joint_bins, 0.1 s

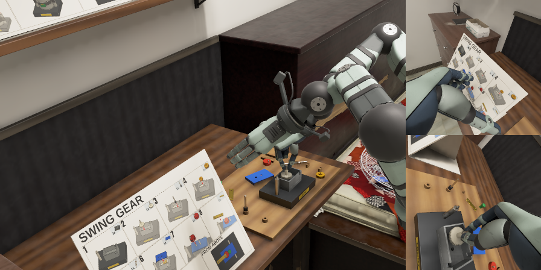R joints 130 30 54 119 40 7 -31, 479 -64 112, -3 3 -100, 87 49 -1, 0, tips 13 31 105, 14 45 106, 5 37 56, -8 34 50. L joints 170 40 55 127 81 -10 77, 454 235 342, 65 -37 -66, -30 -93 23, 81, tips 13 10 103, 18 -89 104, 3 -89 105, -11 -90 102. Torso joints 646. Base. Camera 17 1098 882, 48 -74 -47, -86 -51 -7

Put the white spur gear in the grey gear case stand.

127 128 127 127 127 129 127 1 128 128 128 128 128 128 128 128 128 128 128 128 128 128 128 128 128 128 128 255 128 128 128 128 128 128 128 128 128 128 128 128 128 128 128 128
